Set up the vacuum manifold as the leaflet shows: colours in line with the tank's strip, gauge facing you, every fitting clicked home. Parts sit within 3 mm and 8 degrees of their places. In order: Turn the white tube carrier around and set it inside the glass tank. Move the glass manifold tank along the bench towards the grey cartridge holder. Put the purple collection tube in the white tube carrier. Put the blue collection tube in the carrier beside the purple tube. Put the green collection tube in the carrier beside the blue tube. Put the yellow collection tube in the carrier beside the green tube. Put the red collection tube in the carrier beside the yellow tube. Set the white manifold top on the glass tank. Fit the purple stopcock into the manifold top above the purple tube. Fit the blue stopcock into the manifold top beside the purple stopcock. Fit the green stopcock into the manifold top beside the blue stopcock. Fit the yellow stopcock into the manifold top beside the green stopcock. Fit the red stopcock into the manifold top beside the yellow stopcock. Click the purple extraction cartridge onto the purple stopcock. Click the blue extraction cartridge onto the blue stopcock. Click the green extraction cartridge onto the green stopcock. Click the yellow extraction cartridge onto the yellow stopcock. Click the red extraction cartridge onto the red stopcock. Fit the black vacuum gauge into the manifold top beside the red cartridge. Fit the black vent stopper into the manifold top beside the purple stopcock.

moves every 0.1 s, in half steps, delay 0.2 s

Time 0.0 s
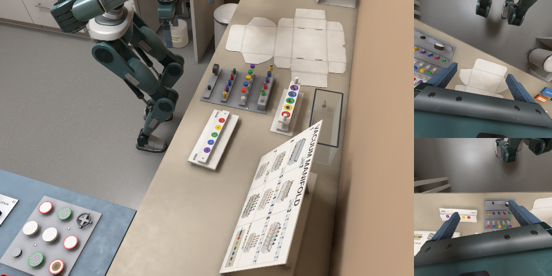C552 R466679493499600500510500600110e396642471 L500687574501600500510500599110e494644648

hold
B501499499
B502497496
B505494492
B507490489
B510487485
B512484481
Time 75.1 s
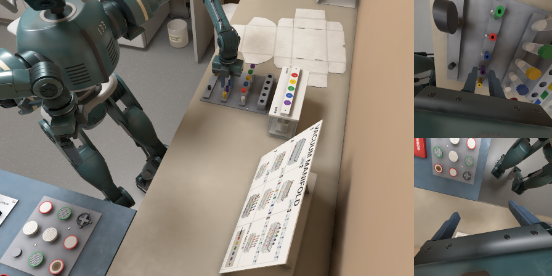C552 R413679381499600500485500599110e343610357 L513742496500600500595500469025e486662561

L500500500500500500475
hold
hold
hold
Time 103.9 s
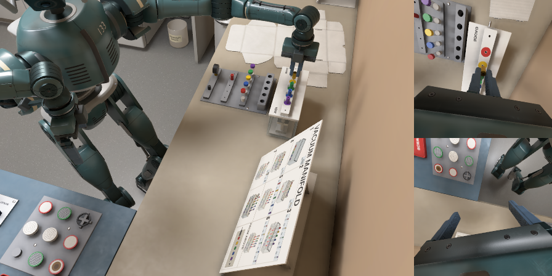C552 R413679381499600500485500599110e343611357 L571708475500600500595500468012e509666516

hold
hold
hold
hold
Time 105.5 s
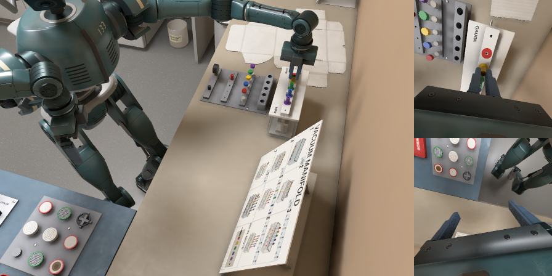C552 R413679381499600500485500599110e343611357 L570712475500600500595500469012e509667517

L502510501
L501518503
L500524504
L500532504
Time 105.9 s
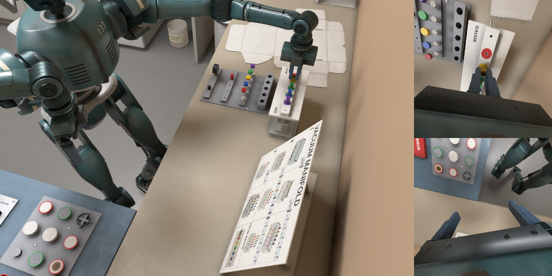C552 R413679381499600500485500599110e343611357 L570712475500600500595500469012e509667517

L500534504
hold
hold
hold
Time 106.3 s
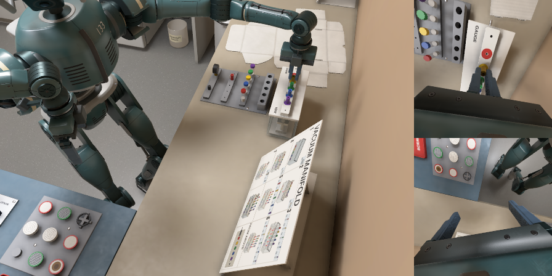C552 R412679381499600500485500599110e343611357 L570713475501600499595499469012e508668517

hold
hold
hold
hold
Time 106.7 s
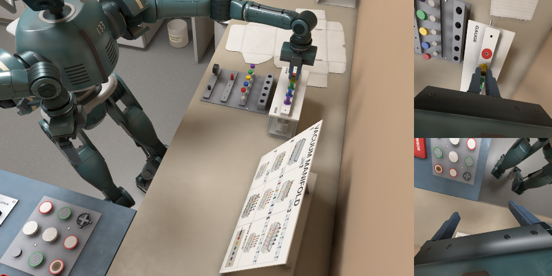C552 R412679381499600500485500599110e343611357 L570713475501600499595499469012e508668517

hold
hold
hold
hold
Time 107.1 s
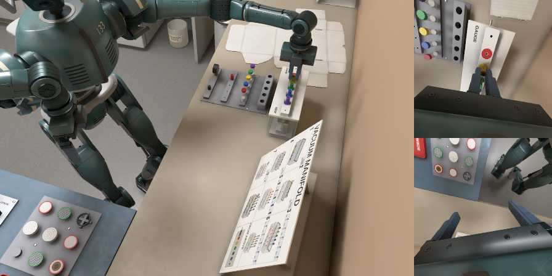C552 R412679381499600500485500599110e343611357 L570713475501600499595499469012e508668517

hold
hold
hold
hold
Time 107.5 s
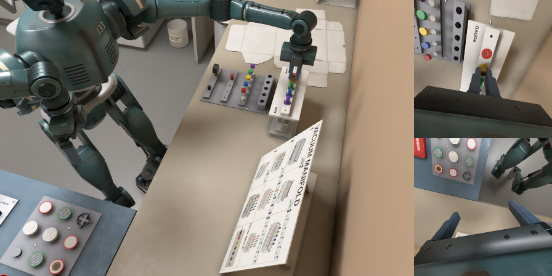C552 R412679381499600500485500599110e343611357 L570713475501600499595499469012e508668517

L502516501
L500502500501500503513
L501500498
hold
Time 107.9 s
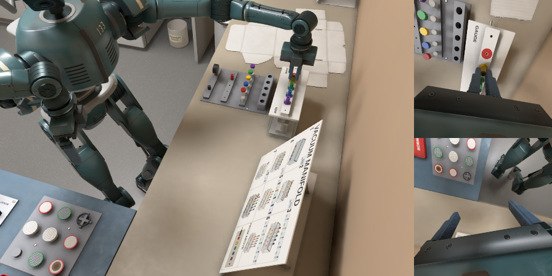C552 R413679381499600500485500599110e343611357 L570713475500600500595500469012e508668517

hold
hold
L502498501
L499494502
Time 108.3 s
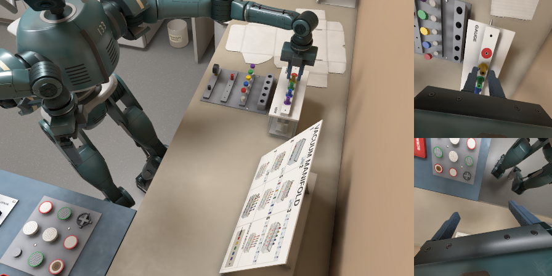C552 R413679381499600500485500599110e343611357 L570713475500600500595500469025e508668517

L497480501
L493468506
L474472519
L451490537
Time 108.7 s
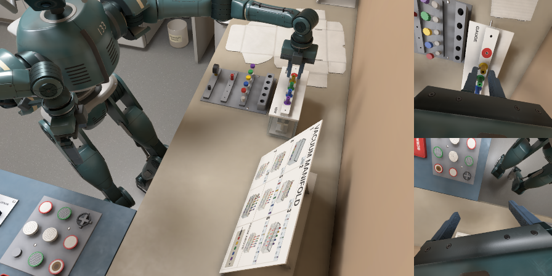C552 R413679381499600500485500599110e343611357 L570710476500600500595500469025e509667517

L431514552e470506601
L418532560e460502609
L415540563e452494606
L414542564
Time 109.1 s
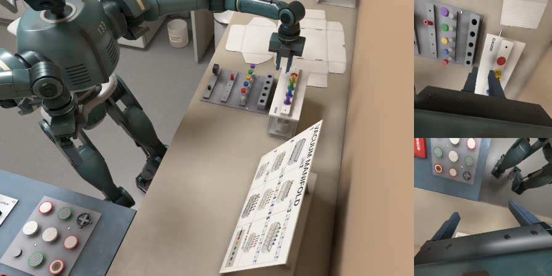C552 R413679381499600500485499599110e343611357 L559709484501600500595499469025e505667531

L414544564
L412544564
L416542561
L418544562
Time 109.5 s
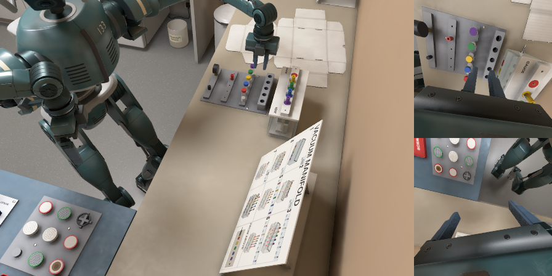C552 R413679381499600500485499599110e343610357 L541718497501600500595499469025e493665552

L422550557
L431558552
L454554534499500502500
L477546518
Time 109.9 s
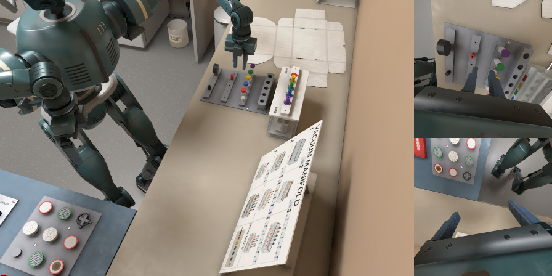C552 R413679381499600500485499599110e343610357 L524728509501600500595499468025e480656566

L490528507
hold
hold
hold
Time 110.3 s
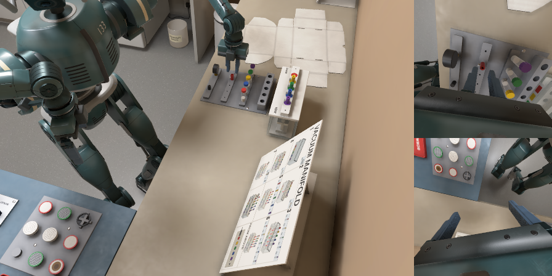C552 R413679381499600500485500599110e343610357 L519736513500600500595500468025e477653568

hold
L500514500
L500530500
L498534499
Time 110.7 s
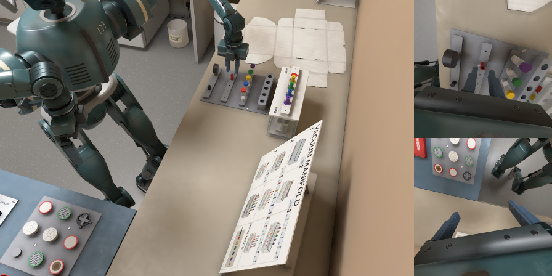C552 R413679381499600500485500599110e343610357 L519736513500600500595500468025e477653568

L499526502
L499514502
hold
hold
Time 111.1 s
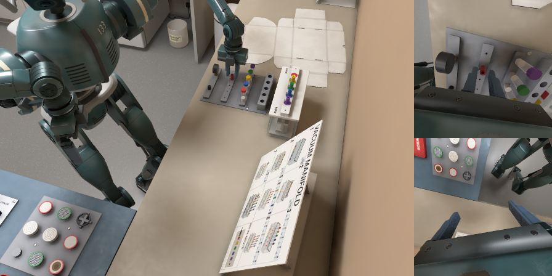C552 R413679381499600500485500599110e343610357 L519742513500600500595500468025e478654567

L500500500500500500475
hold
hold
hold
hold
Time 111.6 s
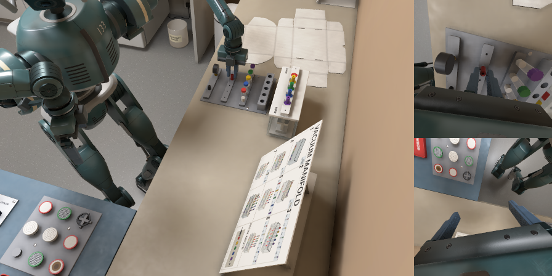C552 R413679381499600500485500599110e343610357 L519743513500600500595500468013e478654567

hold
L503482497
L509462495
L530446483
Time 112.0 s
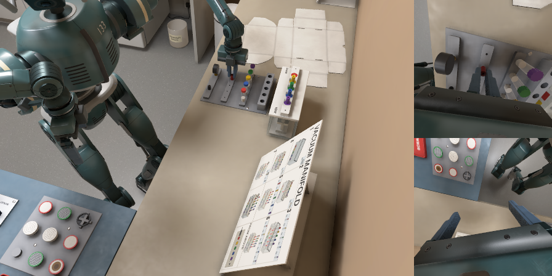C552 R413679381499600500485500599110e343610357 L519742513500600500595500468012e478654567

L553438471
L570436461
L578440458
L583444456
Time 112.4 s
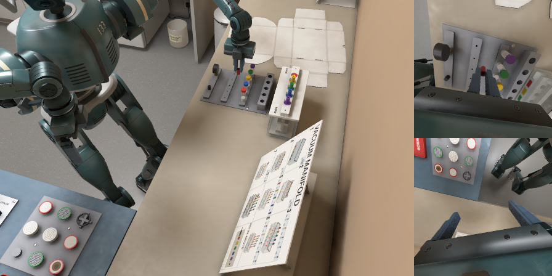C552 R413679381499600500485500599110e343610357 L527730509500600500595500468012e480655566

L584448454
L585450453e559528428
L587450453
L587452453
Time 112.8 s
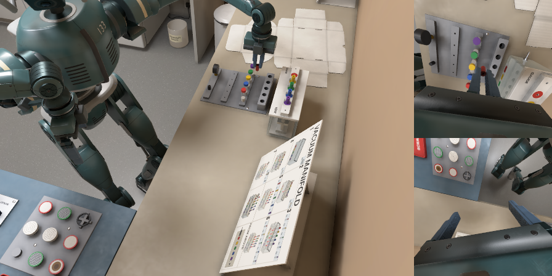C552 R413679381499600500485500599110e343610357 L544718500499600499595501469012e491664556

L587456453
L587464453502500496500
L583476456
L560496470
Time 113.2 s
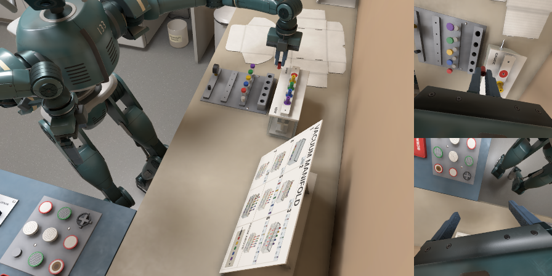C552 R413679381499600500485500599110e343610357 L562708490499600499595501469012e502667537

L536514483
L518516495501500498500
hold
L500500500
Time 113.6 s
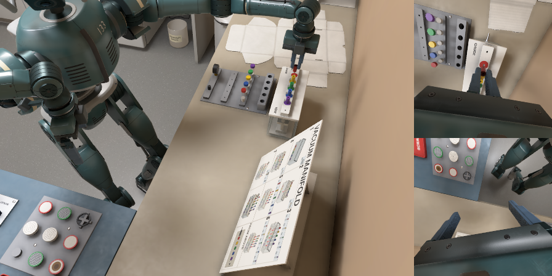C552 R413679381499600500485500599110e343610357 L573708484500600500595500469012e508666520

hold
L499502502
L500510500
L500516500
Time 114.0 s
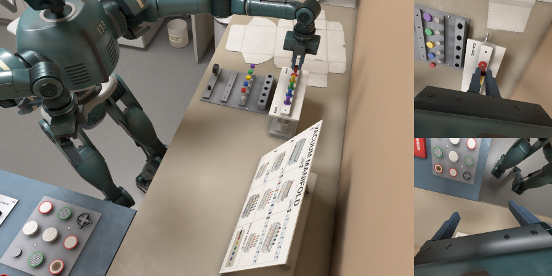C552 R413679381499600500485500599110e343610357 L573708484500600500595500469012e508666519

L498516499
L500514500
L500510500
L500504500
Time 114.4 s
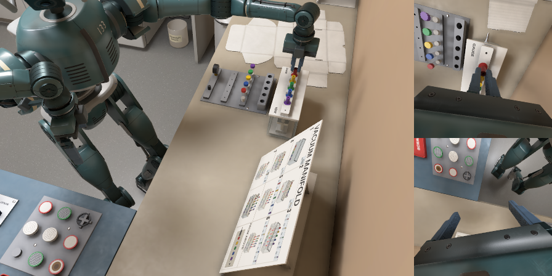C552 R413679381499600500485500599110e343610357 L573711484500600500595500469012e508667520

hold
hold
L499508502
L499518502
L500526504
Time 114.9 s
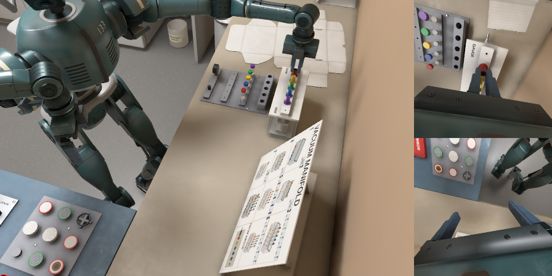C552 R413679381499600500485500599110e343610357 L573712484500600500595500469012e508667520

L500534504
L500536504
hold
L500534504
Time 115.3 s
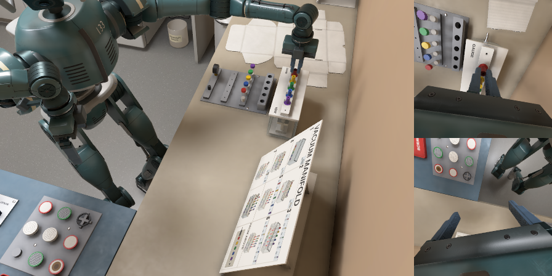C552 R412679381499600500485500599110e343610357 L573712484501600499595499469012e508668520

hold
L500532504
L499518502
L500504500503500503513
L500500500
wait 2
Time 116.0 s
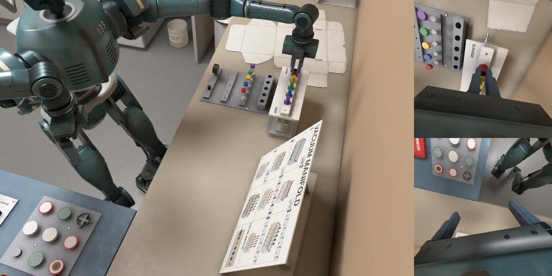C552 R413679381499600500485500599110e343610357 L573713484500600500595500469015e508668520

hold
L501498498
L501494498
L500482500
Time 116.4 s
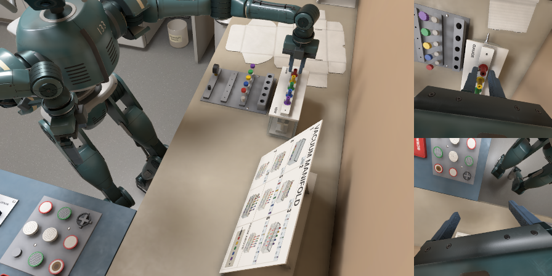C552 R413679381499600500485500599110e343610357 L573712484499600500595501469025e508668520

L496472505
L481474518e492488538
L462486536500500500506
L446502552
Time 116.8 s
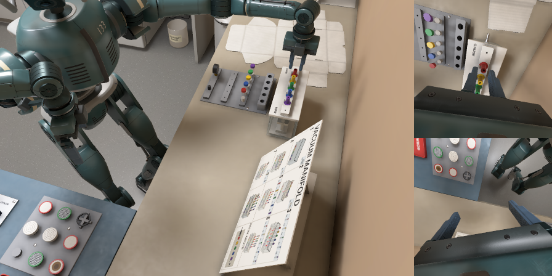C552 R413679381499600500485499599110e343610357 L572708485500600500595500469025e508666520

L435516561
L430526567
L428530567
L431536566499500502500
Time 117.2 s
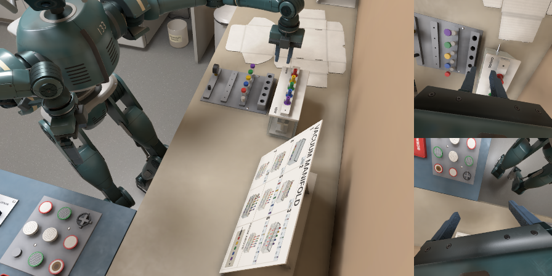C552 R413679381499600500485499599110e343611357 L561709496501600500595500469031e502666537

L435540563
L439546558
L444552552
L462548536
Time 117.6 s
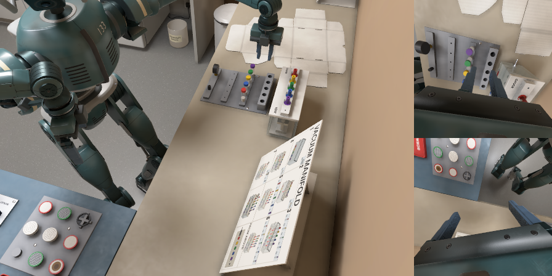C552 R413679381499600500485499599110e343611357 L546717509501600500595500468031e490663556

L481538518
L493522506
hold
hold
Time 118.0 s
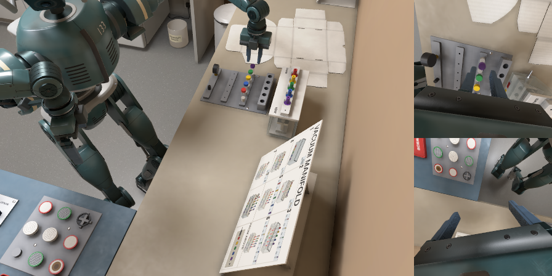C552 R413679381499600500485499599110e343611357 L540726515500600500595500468031e483658563

hold
L500520500
L499538502
L499544502
L499534502
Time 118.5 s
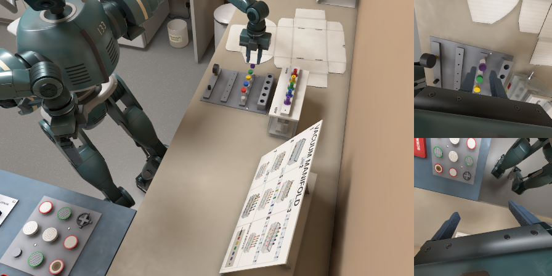C552 R413679381499600500485500599110e343611357 L539728516500600500595500468031e483659563

L500520500
hold
hold
L500500500500500500469
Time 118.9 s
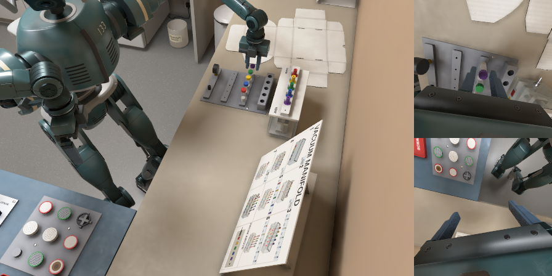C552 R413679381499600500485500599110e343611357 L539735516500600500595500468031e484660563

hold
hold
hold
hold
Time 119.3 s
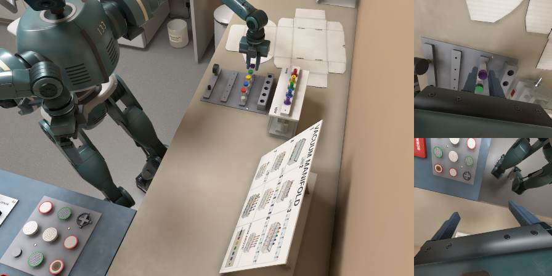C552 R413679381499600500485500599110e343611357 L539735516500600500595500468020e484660562

hold
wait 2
L500478500
L501452498
L501422492
